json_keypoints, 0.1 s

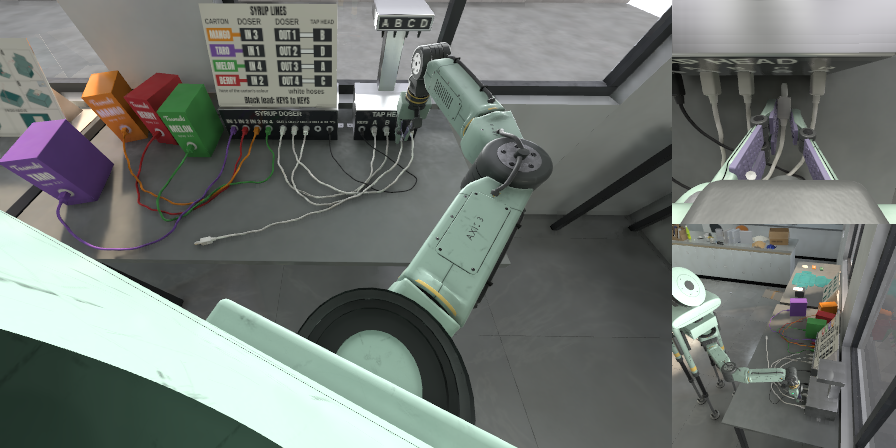R 929 96 66, 20 9 -98, 39 -92 0, 15. Base. Head 24 57. Camera 220 29 544, 50 22 -84, 41 -91 0
{"arm": {"points": [904.5, 85.7, 182.8, 922.2, 112.3, 65.8, 935.8, 80.1, 65.8]}, "base": [0.0, 0.0, 0.000], "head": [0.419, 0.993]}

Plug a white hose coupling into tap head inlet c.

{"arm": {"points": [907.5, 88.9, 181.8, 926.1, 113.0, 64.8, 937.6, 86.3, 64.8]}, "base": [0.0, 0.2, 0.000], "head": [0.421, 0.991]}
